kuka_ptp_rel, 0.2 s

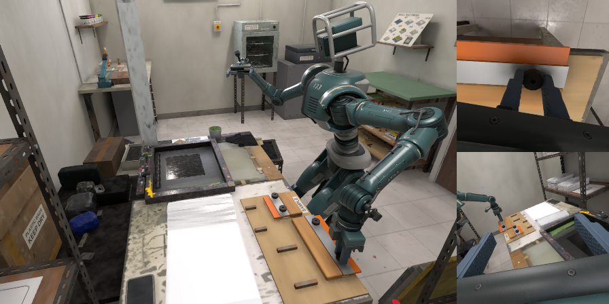R joints 45 41 -1 91 -55 88 -42, 467 -230 374, 7 100 -7, 100 -7 -5, 110. L joints 67 121 -99 94 101 -61 -25, 131 657 44, 0 0 -100, -11 99 0, 26. Torso joints 364. Base. Camera 406 1254 701, 7 -88 -47, -100 -7 -2

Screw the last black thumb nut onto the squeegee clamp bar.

R: PTP_REL {A1 -0.11, A2 -0.01, A3 0.02, A4 0.01, A5 -0.01, A6 0.00, A7 -0.09}
L: PTP_REL {A1 1.73, A2 -0.01, A3 -0.70, A4 -0.12, A5 -0.93, A6 -0.97, A7 -23.02}
L: GRIP(0.3)
